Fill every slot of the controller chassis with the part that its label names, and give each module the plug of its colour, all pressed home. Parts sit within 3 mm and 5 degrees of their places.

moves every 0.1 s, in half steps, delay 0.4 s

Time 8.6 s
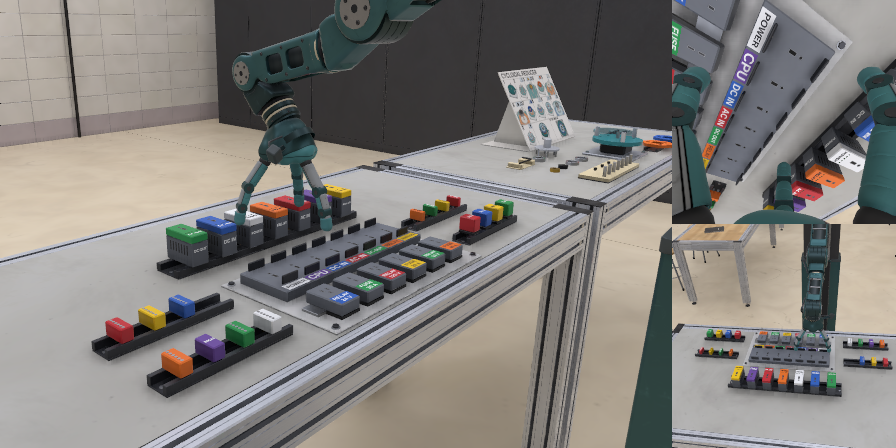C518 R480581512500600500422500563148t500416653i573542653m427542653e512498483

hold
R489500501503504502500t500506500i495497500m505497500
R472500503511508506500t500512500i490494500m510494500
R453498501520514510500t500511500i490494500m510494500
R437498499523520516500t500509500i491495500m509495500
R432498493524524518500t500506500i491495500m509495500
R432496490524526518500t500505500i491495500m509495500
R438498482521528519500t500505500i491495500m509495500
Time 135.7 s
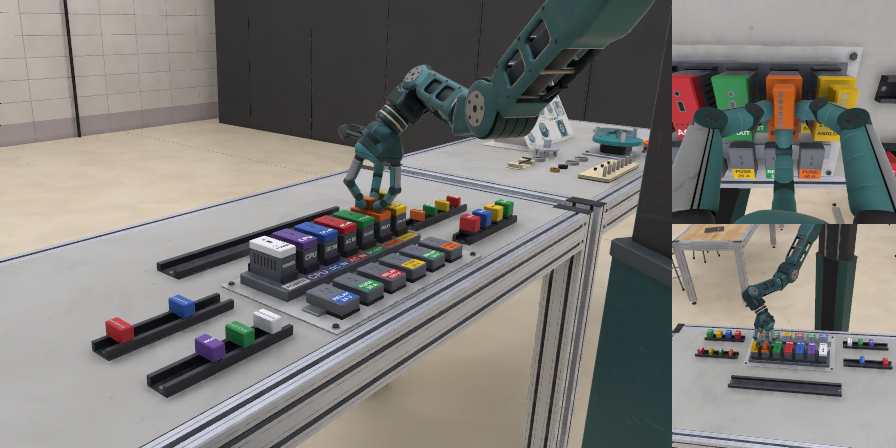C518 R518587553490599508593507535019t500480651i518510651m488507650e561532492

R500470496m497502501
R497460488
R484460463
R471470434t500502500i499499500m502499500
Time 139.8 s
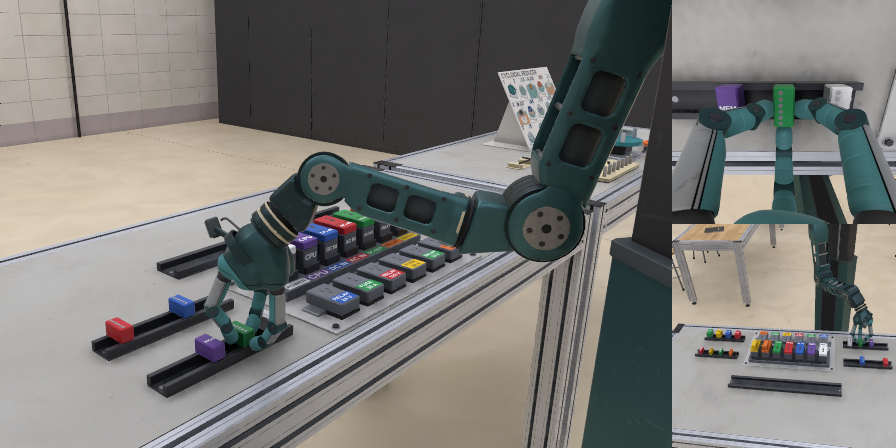C518 R471603444484598514593511535022t500480653i518510653m485509652e562557435

Rt500529481i465480470m528484476
R500496500t500527484i468481474m525486480
R500476502
R502452506i467481474
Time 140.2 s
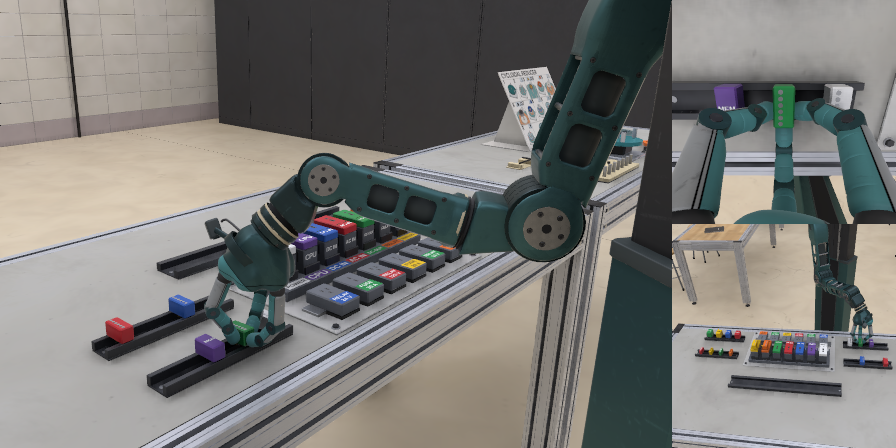C518 R471603445484598514593511535013t500483651i515508651m491505649e562557435

R509428524
R518418547
R528428572t500529482i466479471m527485478
R536448590t500532479i462478466m530483473
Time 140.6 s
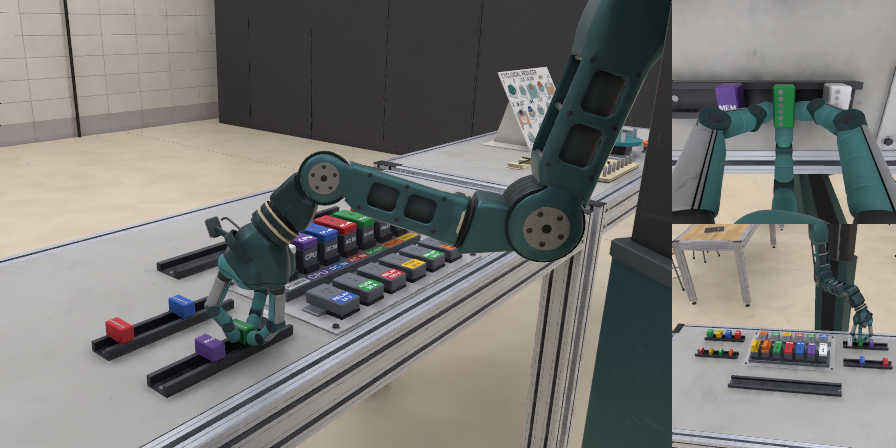C518 R471602445484598514593511535013t500483651i515509651m491505649e562557435

R541468602t500535475i459476460m533481468
R541480606t500537473i458475457m535480465
R541490606t500535476i460476461m533481469
R541494608502500500500t500530481i464478469m528484477
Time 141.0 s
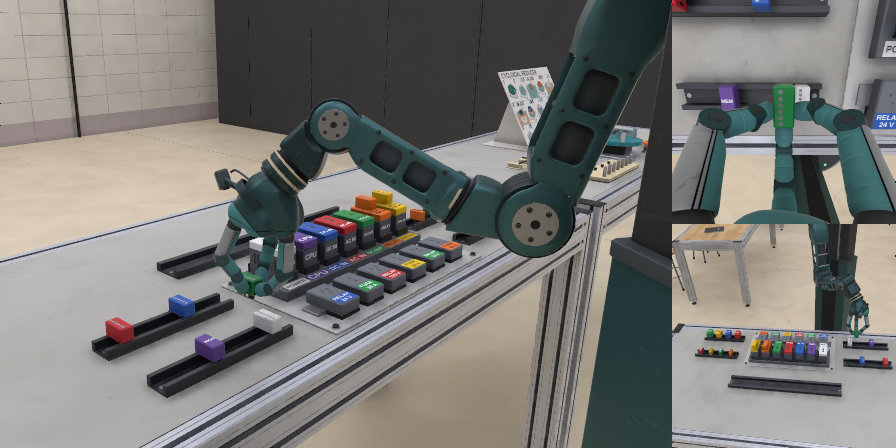C518 R474587453483598514593511535013t500483651i515509651m491505649e560557437

R543496608t500527484i468480474m524486482
R543496608i468480473m524486481
R543496608i467480473
R543498606i467480473
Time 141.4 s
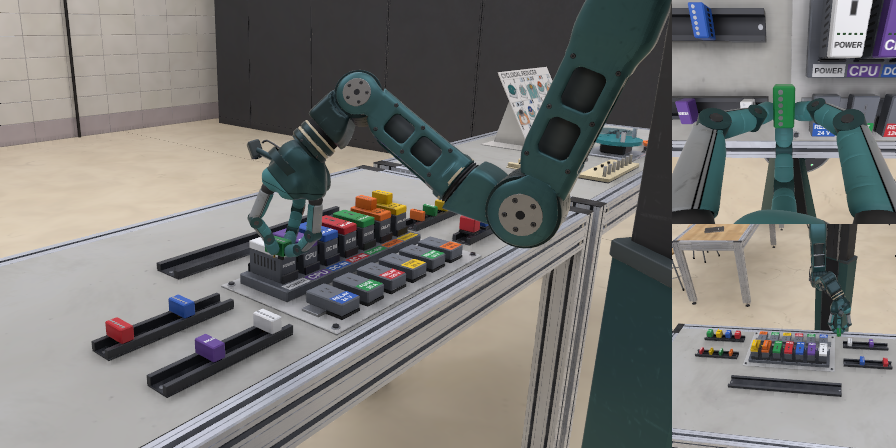C518 R483581475483598513593511535013t500483651i515508651m491505649e561556444

R543496606502502500500i468480473
R541496608t500528483i468480473
R541496608502500500500i468480473m524486481
R543498606i468479473
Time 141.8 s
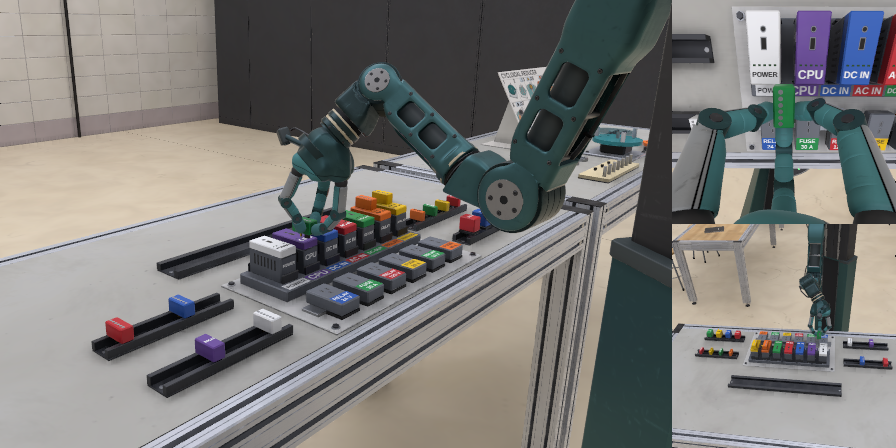C518 R493581500483598514593511535013t500483651i515509651m491505649e560553456

R541500604i468479473
R539502598i468479473m524487482
R528508574t500529481i466478470m526485479
R518514545t500533478i462476465m529483475
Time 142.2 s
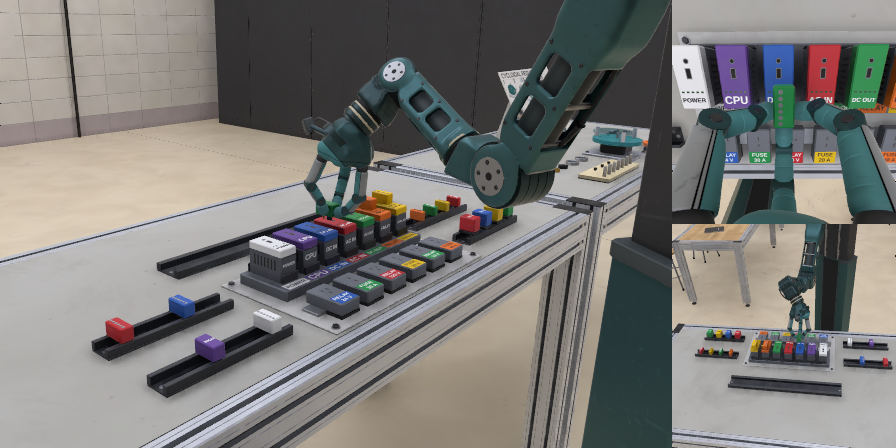C518 R500580520483597515593511535013t500483651i515509651m491505649e560550466

R507512518t500529481i466478470m526486479
Rt501528483i468479473m524487482
Ri468479473
Ri468479473
